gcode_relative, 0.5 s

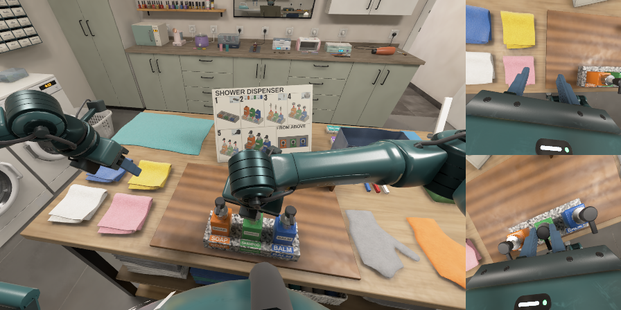R 384 -1 180, 38 -7 -92, -19 -98 0, 24. L 407 324 238, 39 -9 -92, -19 -98 2, 55. Base. Camera 113 12 579, 74 11 -66, 14 -99 0

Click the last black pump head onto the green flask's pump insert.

T1 G91 G1 X0.0 Y-0.1 Z-0.4 A0.0 B0.0 C0.0 S0.3
